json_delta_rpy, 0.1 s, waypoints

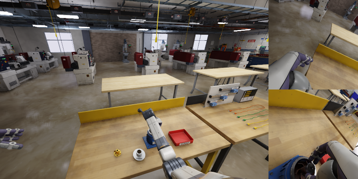R 565 -557 1017, 1 0 -100, 16 -99 0, 29, tips 15 25 124, 24 68 125, 7 69 125, -10 41 65, -21 39 59. L 612 144 1314, 9 -81 -59, -97 -20 14, 96, tips 15 12 123, 21 -106 124, 4 -106 125, -13 -107 122, -28 -104 102. Base. Camera 125 -53 1643, 75 -53 -40, -57 -82 0

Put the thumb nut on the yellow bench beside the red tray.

{"right": {"position": {"x": 1.7, "y": 1.3, "z": -0.1}, "rotation": {"roll": -0.2, "pitch": 0.4, "yaw": -45.6}, "thumb": {"thumb_x": -0.1, "thumb_y": 0.1, "thumb_z": 0.0}, "index": {"index_x": 0.0, "index_y": -0.8, "index_z": 0.0}, "middle": {"middle_x": 0.0, "middle_y": -0.2, "middle_z": -0.1}, "ring": {"ring_x": 0.0, "ring_y": 0.0, "ring_z": 0.7}, "little": {"little_x": 0.6, "little_y": 0.1, "little_z": 0.0}}, "left": {"position": {"x": 0.2, "y": -0.2, "z": -1.0}}}
